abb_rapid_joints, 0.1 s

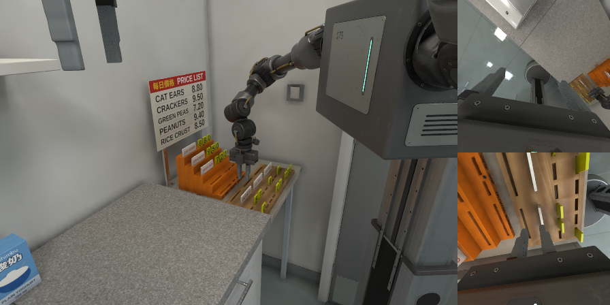R joints 53 65 -96 113 -58 -29 -110, 323 -412 909, 1 -1 -100, -87 49 -1, 24. L joints 140 14 -133 80 -74 52 145, 563 220 1422, 0 0 -100, 0 -100 0, 110. Torso joints 938. Base. Camera 405 584 1435, -2 -92 -38, -100 3 -2
T_ROB_R: MoveAbsJ [53.4,65.3,-95.8,113.4,-57.7,-28.8,-110.4], vmax, fine, tool0;
T_ROB_R: g_MoveTo 23.8;
T_ROB_L: MoveAbsJ [139.6,13.5,-132.8,79.6,-74.1,51.7,144.6], vmax, fine, tool0;
T_ROB_L: g_MoveTo 110.0;
Set_torso [938.3];
Set_base [0.0,0.0,0.0];

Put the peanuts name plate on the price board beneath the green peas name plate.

T_ROB_R: MoveAbsJ [49.3,60.7,-96.7,110.6,-53.9,-32.2,-110.5], vmax, fine, tool0;
T_ROB_L: MoveAbsJ [139.6,13.5,-132.8,79.6,-74.1,51.7,144.7], vmax, fine, tool0;
